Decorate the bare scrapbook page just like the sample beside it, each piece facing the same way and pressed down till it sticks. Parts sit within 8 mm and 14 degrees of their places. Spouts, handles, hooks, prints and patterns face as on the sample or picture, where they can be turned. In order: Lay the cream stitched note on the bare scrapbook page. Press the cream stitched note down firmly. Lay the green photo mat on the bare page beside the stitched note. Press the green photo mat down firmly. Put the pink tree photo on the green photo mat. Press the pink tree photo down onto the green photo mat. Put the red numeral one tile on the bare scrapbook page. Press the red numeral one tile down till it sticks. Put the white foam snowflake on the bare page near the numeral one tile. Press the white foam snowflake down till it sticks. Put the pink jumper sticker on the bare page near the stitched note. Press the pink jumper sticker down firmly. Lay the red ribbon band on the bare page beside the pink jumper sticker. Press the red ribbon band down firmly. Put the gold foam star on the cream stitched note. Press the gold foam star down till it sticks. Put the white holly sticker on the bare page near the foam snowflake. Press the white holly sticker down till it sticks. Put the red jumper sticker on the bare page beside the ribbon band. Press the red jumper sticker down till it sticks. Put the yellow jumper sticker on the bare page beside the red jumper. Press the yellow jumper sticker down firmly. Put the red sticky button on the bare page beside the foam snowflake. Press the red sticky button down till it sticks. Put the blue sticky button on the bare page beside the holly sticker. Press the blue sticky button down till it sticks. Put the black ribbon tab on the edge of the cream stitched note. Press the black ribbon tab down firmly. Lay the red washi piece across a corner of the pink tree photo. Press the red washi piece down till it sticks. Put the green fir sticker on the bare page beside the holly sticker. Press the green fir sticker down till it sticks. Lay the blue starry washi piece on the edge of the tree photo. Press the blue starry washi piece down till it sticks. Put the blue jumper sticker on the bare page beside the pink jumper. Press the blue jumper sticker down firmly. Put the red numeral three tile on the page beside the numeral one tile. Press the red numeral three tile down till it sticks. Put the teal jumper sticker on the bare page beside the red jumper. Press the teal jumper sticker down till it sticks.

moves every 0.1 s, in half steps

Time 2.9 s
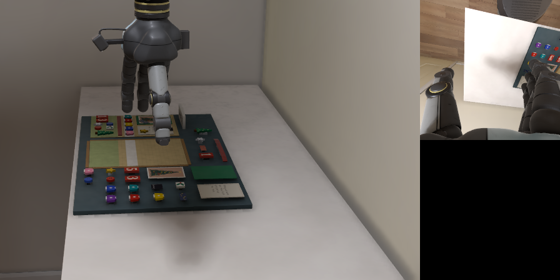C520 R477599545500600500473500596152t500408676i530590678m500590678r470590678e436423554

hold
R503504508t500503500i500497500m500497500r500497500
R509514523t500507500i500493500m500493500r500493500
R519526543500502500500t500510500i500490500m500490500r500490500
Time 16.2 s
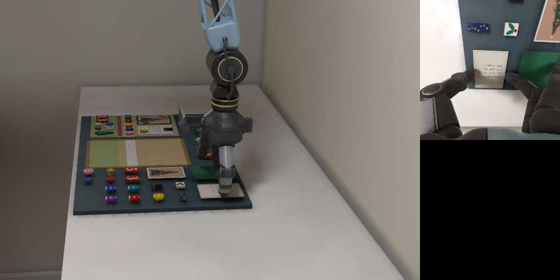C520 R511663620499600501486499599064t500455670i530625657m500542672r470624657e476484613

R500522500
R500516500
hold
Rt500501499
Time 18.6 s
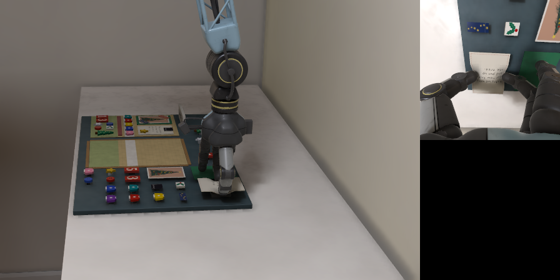C520 R511663620499600501486499599051t500461666i530601673m500536670r470601673e476485614

R500494500m500498498
R500494500t500501499
R500494500
R500494500t500501499m500499499
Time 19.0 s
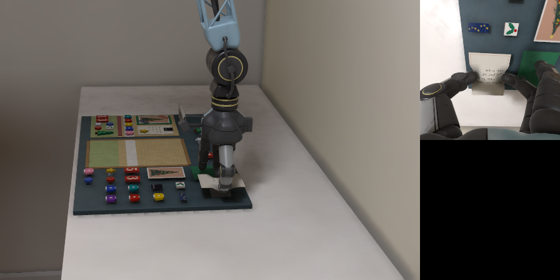C520 R512662620499600501486499599049t500462665i530600674m500535668r470600674e476483614

Rt500501499
Rm500498499
Rt500501499m500498498
hold
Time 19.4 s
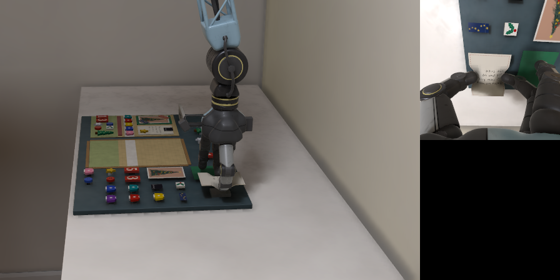C520 R512662620499600501486499599048t500462664i530600674m500534667r470600674e476483614

R498496502i500501499m500500499r500501499
R495492505t500500499i500504498m500501499r500504498
R485492520i500506496m500502499r500506496
R473496539i500508496r500508496
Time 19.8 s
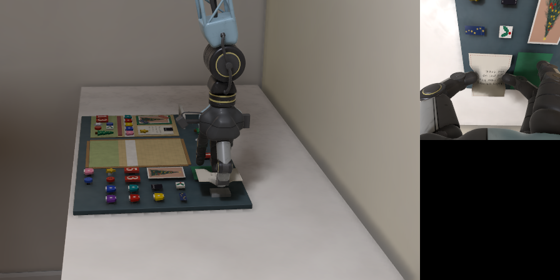C520 R509661623499600501486499599050t500462663i530605671m500536666r470605671e476482615

R459498557t500500499i500508495r500508495
R449500572i500507496r500507496
R442500579t500500499i500505496r500505496
R440500581i500504497r500504497
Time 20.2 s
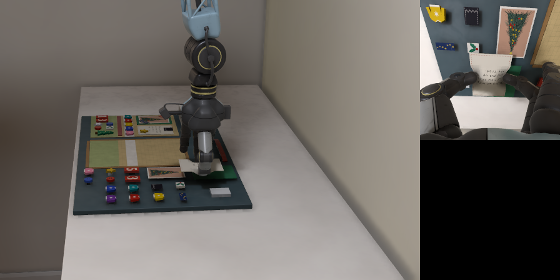C520 R498661639500600501486499599052t500462663i530613666m500537666r470613666e474479629

R442500581i500503497r500503498
R441500583i500503498r500503498
R439500583
R441500583i500502499r500502499
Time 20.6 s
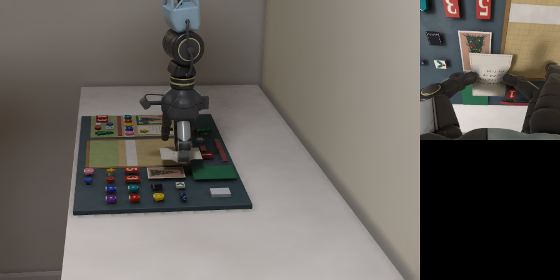C520 R485661657500600501486499599052t500461662i530616664m500537666r470616664e468478646

R444500578
R449500574
R456502559r500502498
R469504540
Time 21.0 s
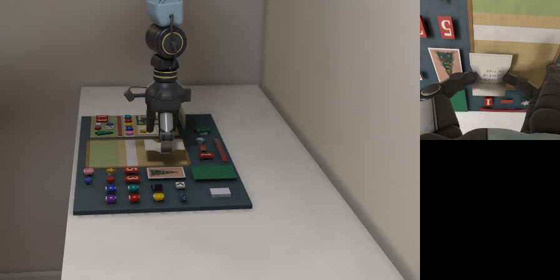C520 R475661672500600501486499599052t500461662i530617663m500537666r470618663e462477662

R483506522
Rr500499501
R500500500
Rr500498501
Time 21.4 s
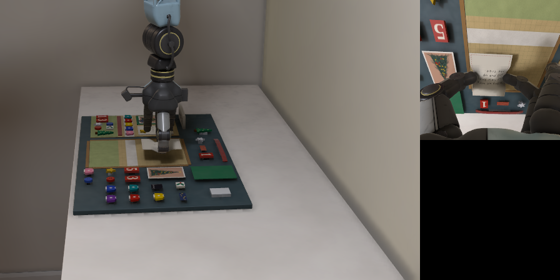C520 R474662674499600501486499599052t500461662i530617663m500537666r470618663e460478665

Rr500500499
R500506498i500501499r500500499
R500516498r500501500
R498522498
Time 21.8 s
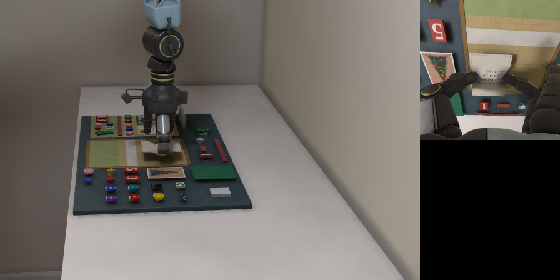C520 R473664674499600501486499599052t500461662i530618663m500537666r470619662e461480664

R498520498
R500512500500500498500t500500501m500500501r500499500
Rt500498504i500503497m500502503r500503497
R500500500t500495507i500506495m500505506r500505496
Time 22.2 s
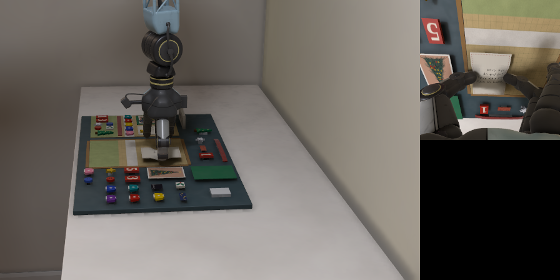C520 R473666674500600501486499599054t500460664i530618662m500538667r470616664e461482665

Rt500495506i500506495m500504505r500505496
Rm500504504r500505496
Rm500501501r500505496
Rr500504496
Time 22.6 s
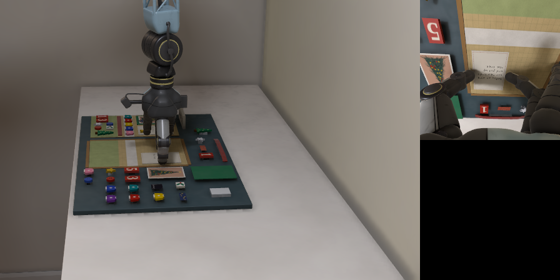C520 R473666673500600501486499599064t500456670i530624657m500543672r470621660e461482665

Rt500500499
Rr500504497
hold
Rr500503497
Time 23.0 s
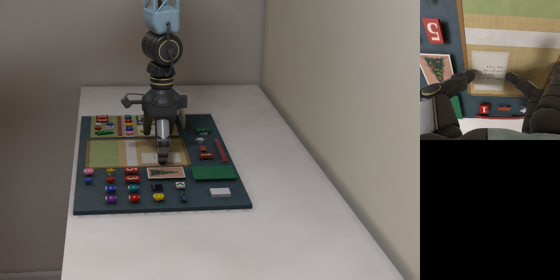C520 R473666673500600501486499599064t500456669i530624657m500543672r470624657e461482665

Rt500500501
hold
R500500498
R500498496
R500496496t500499500
R500494498
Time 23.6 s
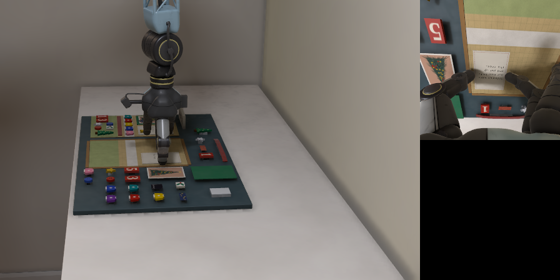C520 R474666673500600501486499599064t500456670i530624657m500543672r470625657e461482665

R500494500
R500496500
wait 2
R500498500t500503496m500498497
Rt500506491m500494492
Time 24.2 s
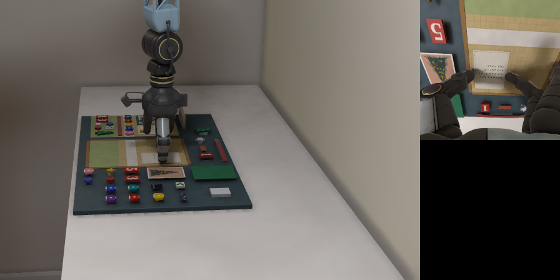C520 R474665673500600501486499599064t500455670i530624657m500542672r470625657e461481664

R500498500502498500500t500509489m500492489
R500498500t500510491m500491491
R500500498502500500500m500490495
R500504500t500505498m500490499
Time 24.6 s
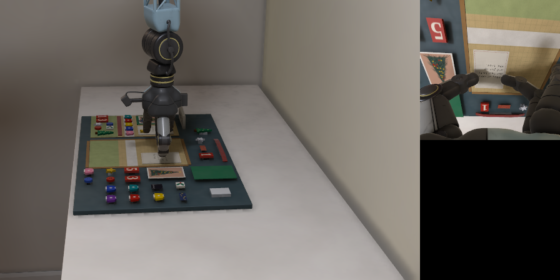C520 R474665673500600502485498599040t500467658i530624657m500531660r470625657e462481663

R500506500504500500500t500503500m500490500
R500506500t500503501m500489500
R500506498504500500500t500504501m500495500
R500506500504500500500t500505501m500495500
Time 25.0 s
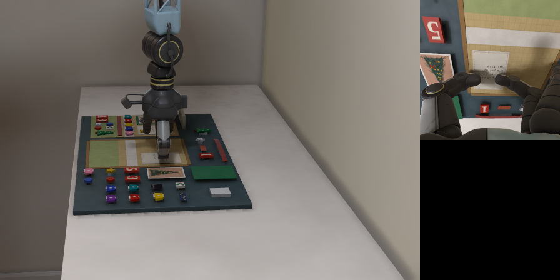C520 R474666673500600504485496599026t500470657i530624657m500520660r470625657e464482660

R500506500504500500500t500506501
R500506500
R500506500504500500500t500505500
R500506500t500505500
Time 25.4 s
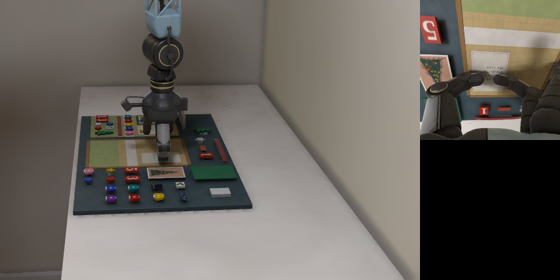C520 R474667673499600506485494599018t500476658i530624657m500517660r470625657e466484656

hold
Rt500500499i500500501m500499499r500499501
Rt500499499i500498502m500498499r500498502
Rt500503500i500499500m500497500r500501500
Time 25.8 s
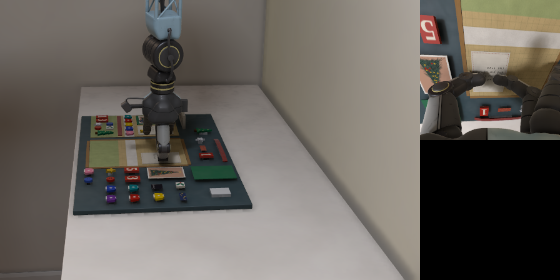C520 R474668673499600507485493599014t500479658i530624657m500516660r470624658e466484655

R500500500t500505500m500496500
Rt500505500i500504497m500496500
Rt500505500m500495500
Rt500504500m500495500
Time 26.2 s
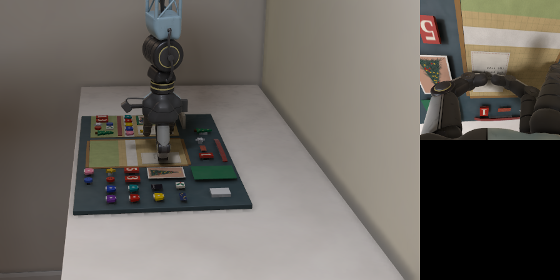C520 R474668673499600507485493599004t500484658i530623659m500511660r470624658e466484655

Rt500504500m500495500
Rt500504500
Rt500504500
R500504500t500505500m500499500
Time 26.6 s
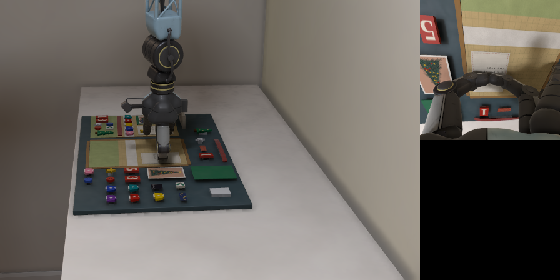C520 R474668673499600507485493599000t500487658i530625657m500508660r470624658e466484655

R500510500t500500499i500498501m500498499r500499500
R498516498t500500499i500497502r500499501
R498518498i500497502
R498520498i500498502r500501499
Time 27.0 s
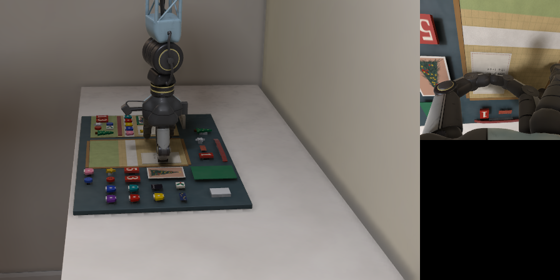C520 R474670673499600507485493599000t500489657i530622659m500508660r470621660e466486656

R498526498
hold
R498524500r500499501
hold
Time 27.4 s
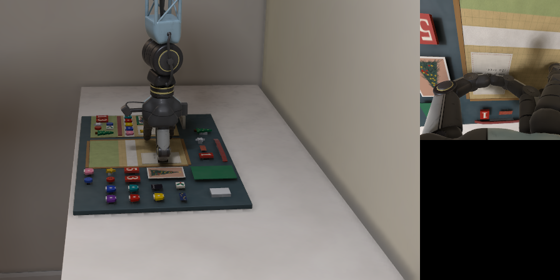C520 R474670673500600507485493599000t500489654i530621660m500508658r470622659e466487656

hold
R498506502m500498502r500499500
R500488500t500497503i500502499m500501502r500501498
R504466497t500493502i500503497m500507501r500504496
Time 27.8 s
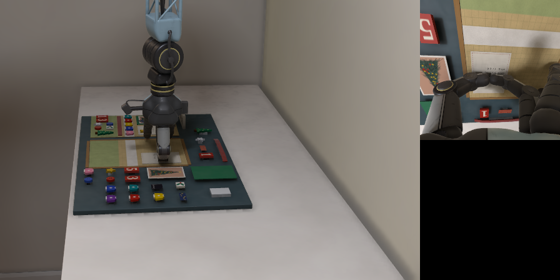C520 R474669673499600507485493599000t500488657i530621660m500508660r470620661e466486656

R511448489t500490501i500503497m500512500
R525452481t500488500m500514500
R533468474498500502500t500487501m500514501
R540482473t500487500m500513500
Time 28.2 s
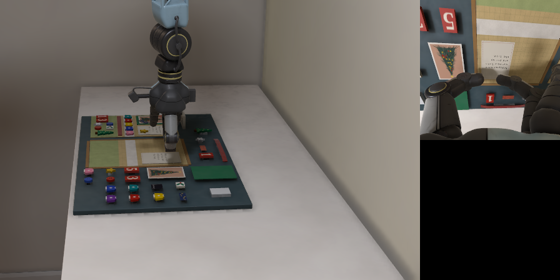C520 R480659669499600506485493599027t500474658i530624657m500525660r470624657e467477651

R540490473498500500500t500487501m500512500
R538494470t500488505m500511505
R538496470498500500500t500488511m500511511
R540500471496500500500t500489513m500507511
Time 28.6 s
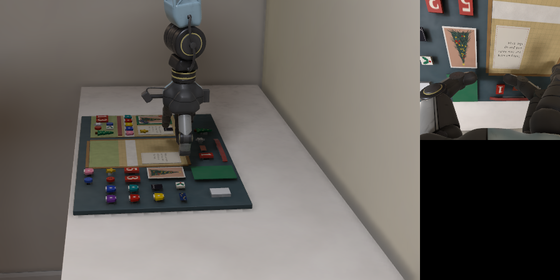C520 R487658663499600506485494599053t500461662i530624657m500538666r470624657e469476645

R538502472m500506509
R540500473t500496505
R538500468498502500500m500502502e506506487
R540500469496500498500t500499501e503504494
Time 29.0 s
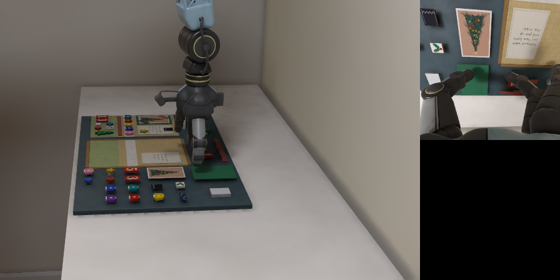C520 R497658656499600503486497599068t500453673i530624657m500544674r470624657e470477641

R538500472t500501499e506508487
R540502473498500500500
R538506470
R533510476498500500500
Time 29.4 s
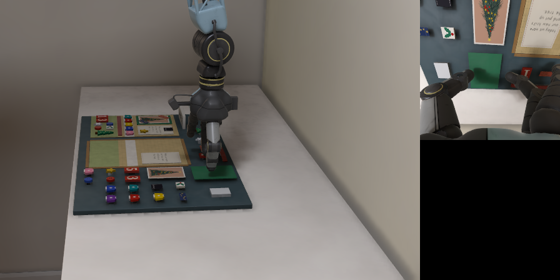C520 R505659649499600502485498599067t500454672i530624657m500544674r470624657e472480636

R524512483
R513508490
hold
hold
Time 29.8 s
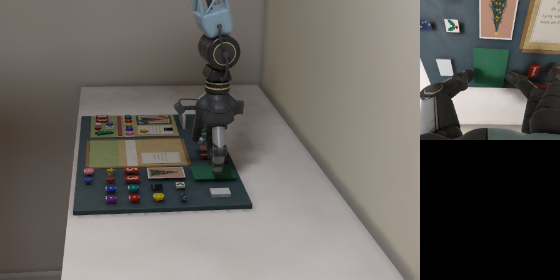C520 R508661647499600501485499599066t500454672i530624657m500544674r470624657e473482634

hold
R500510502
R500520500
R500524500
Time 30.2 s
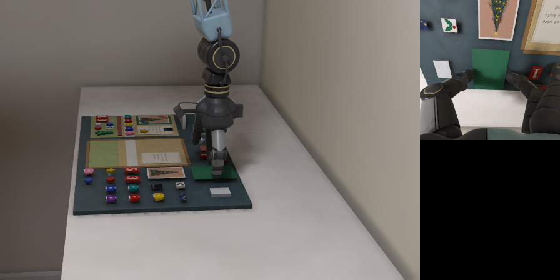C520 R507663648499600501485499599066t500454672i530624657m500544674r470624657e473484635

R500520500
R500510500
R500504500
hold
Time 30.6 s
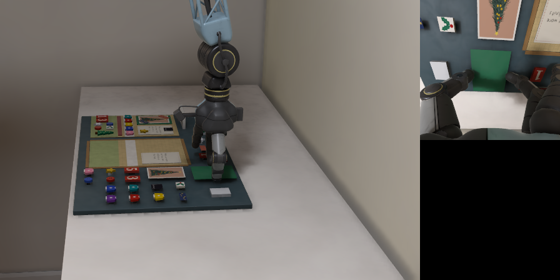C520 R508665648500600501485499599067t500454672i530624657m500544674r470624657e473486635

Rt500503495
Rt500505492
hold
Rt500502501i500499501m500496500r500499501
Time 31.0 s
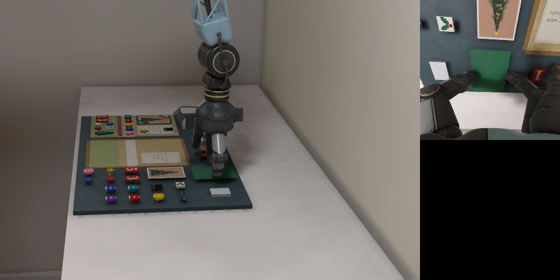C520 R508665648500600501485499599062t500458666i530624657m500544674r470624657e473487635

Rt500500504i500496504m500494499r500495504
Ri500494505r500493506
R500500500498500500500i500492506r500493506
Ri500492506m500495498r500493505
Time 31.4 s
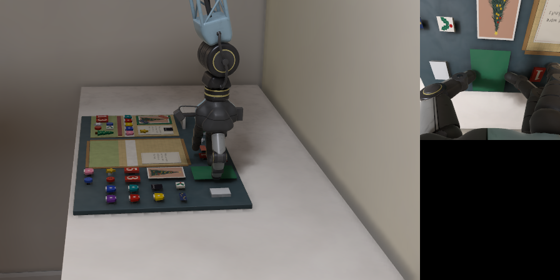C520 R508665648500600501485499599060t500458669i530617663m500541673r470617663e473486635

Rt500501500i500493505r500492506
R500500498i500494504r500492505
Rt500501499i500494504
R500498498r500497502
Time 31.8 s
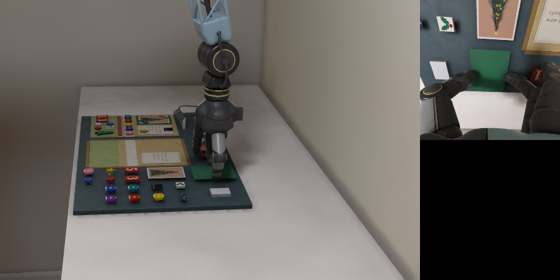C520 R508665648500600501485499599058t500459669i530610668m500540672r470608669e473486636

R500496498
hold
R500498498
Rm500498499
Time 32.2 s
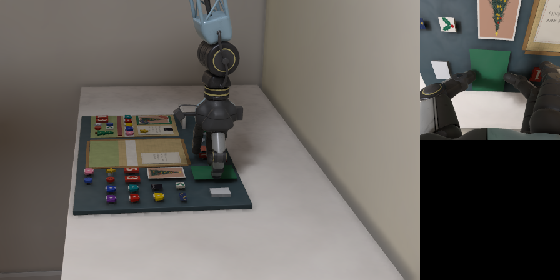C520 R508664648500600501485499599057t500459668i530608669m500539672r470608669e473486636

hold
hold
R500496500t500502499i500498501m500497499r500498501
R500494500i500496503m500496499r500496502
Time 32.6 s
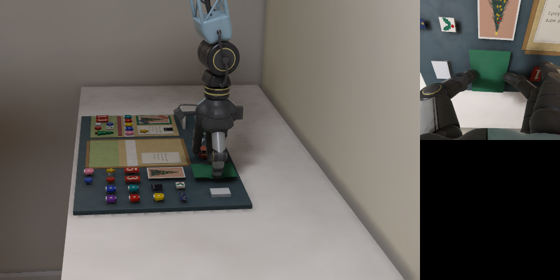C520 R508664648500600501485499599056t500459668i530607669m500539671r470607670e473486636

R500494500t500503499i500495503r500495503
R500494500i500495503r500495503
R500494500t500502499i500496502r500496502
R500494500
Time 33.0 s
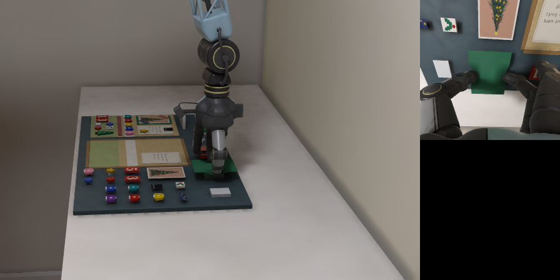C520 R508663648500600501485499599054t500460667i530602673m500537671r470602673e473484636

R500494500i500498501m500498499r500498501
R500494500
R498494500t500501499
R498494500m500498499
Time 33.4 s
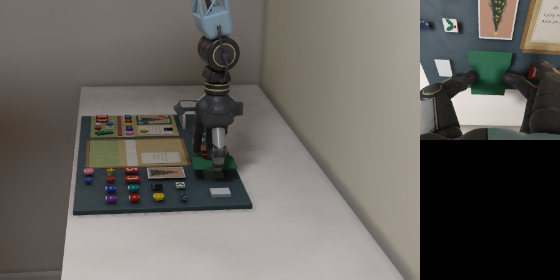C520 R508661648500600501485499599053t500461667i530601673m500537670r470600673e473483636

hold
Rt500501499
Rm500498499
hold
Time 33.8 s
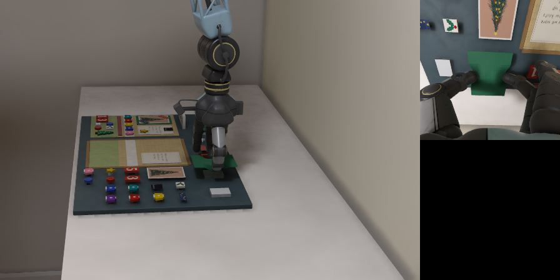C520 R508661648500600501485499599052t500461666i530601673m500536670r470600674e473483636

R500498500
R496494503i500502499m500500499r500502499
R490490513t500500499i500505498m500501499r500505497
R476492533i500507496r500507496
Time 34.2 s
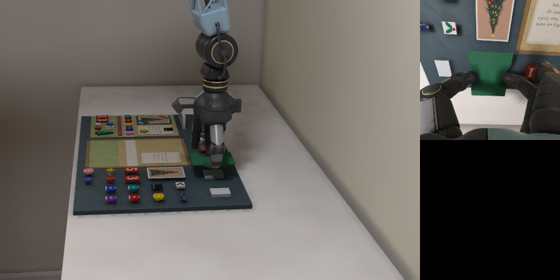C520 R506660650500600501486499599054t500461665i530604672m500538669r470603672e472481637

R461498554t500499500i500507496r500508495
R445500572i500507496r500508496
R437500583i500506496r500507496
R433500588i500504497m500500499r500505497
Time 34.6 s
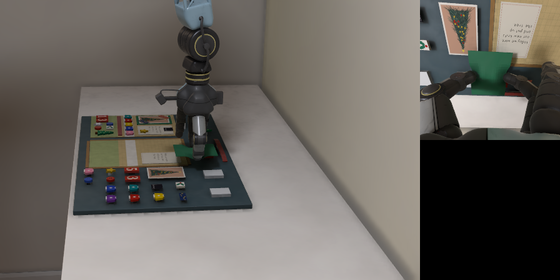C520 R494660666500600501486499599056t500459666i530612667m500538669r470613667e467480650

R433500588i500504497r500503498
R433500588r500503498
R433500586t500501499i500503498r500502498
R435500583r500502498
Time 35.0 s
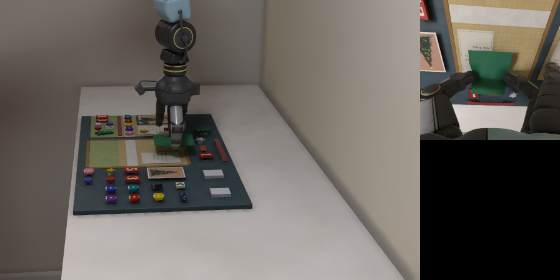C520 R479660685500600501486499599057t500459666i530616664m500539669r470616664e458479668

R440502577i500501499
R454504559i500501499
R471506539
R488504517
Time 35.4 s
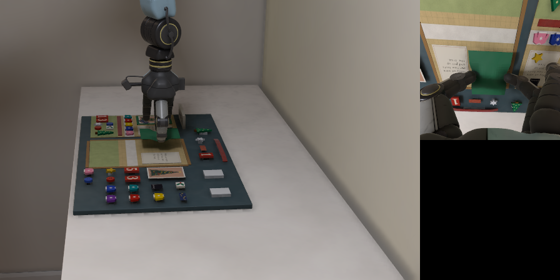C520 R471661696500600500486500599057t500459665i530617663m500539669r470617663e450479680

hold
R500500498
hold
hold
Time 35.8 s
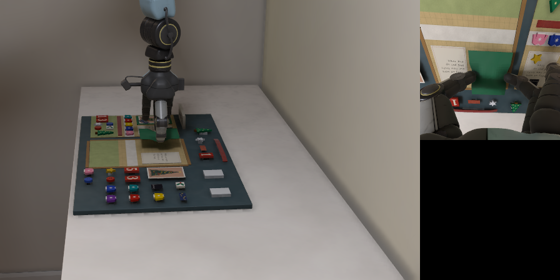C520 R471661697500600501485499599057t500459665i530618663m500540669r470617663e450479680

R500510498
R500520496m500499500
R500520498
R502514500
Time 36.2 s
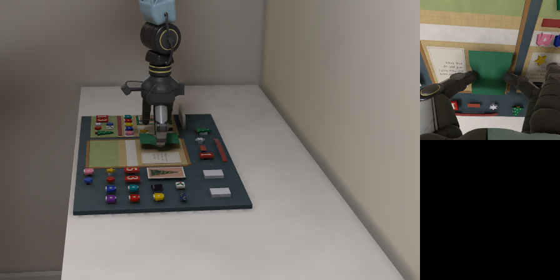C520 R471664696500600501485499599057t500459665i530618663m500540669r470617663e451482680

R500508500
Rt500500501m500500501
Rt500499502m500501502
Rm500501502
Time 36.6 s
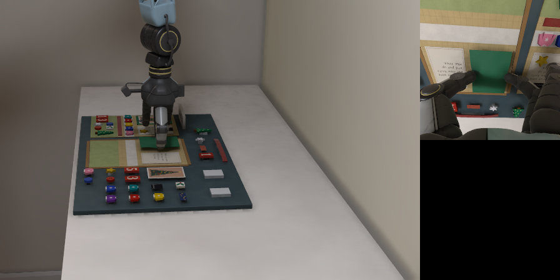C520 R471665696500600501485499599060t500458666i530618663m500541670r470617663e451484680

Rt500500502m500501502
Rt500497505m500502505
Ri500503498m500502503r500503498
Ri500505496m500501502r500505496
